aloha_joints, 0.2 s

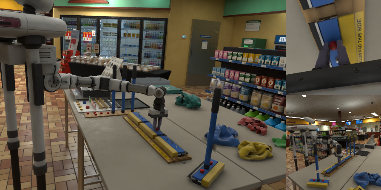R joints -7 82 90 75 98 89 46, 766 -308 65, -1 1 -100, -91 41 1, 17. Torso joints 674. Base. Camera -286 -1088 583, 73 64 -24, 66 -74 6
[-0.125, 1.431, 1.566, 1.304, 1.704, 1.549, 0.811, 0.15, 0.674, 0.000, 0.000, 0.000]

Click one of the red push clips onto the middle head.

[-0.124, 1.421, 1.574, 1.299, 1.711, 1.537, 0.814, 0.00, 0.674, 0.000, 0.000, 0.000]
